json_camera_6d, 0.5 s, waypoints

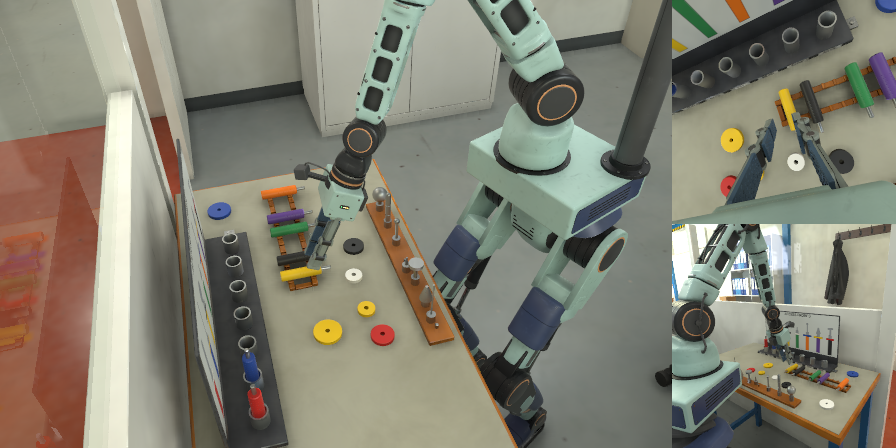R -43 59 1229, -33 78 54, -16 -61 78, 31. Base. Camera 946, -4 -74 -67
{"arm": {"position": [-0.043, 0.059, 1.229], "rotation": [-0.929, -0.177, -0.325, -0.157, -0.606, 0.780], "gripper": 0.031}, "base": [0.000, 0.000, 0.000]}

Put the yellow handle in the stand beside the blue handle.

{"arm": {"position": [-0.035, 0.059, 1.248], "rotation": [-0.897, -0.151, -0.415, -0.227, -0.647, 0.728], "gripper": 0.031}, "base": [0.000, 0.000, 0.000]}
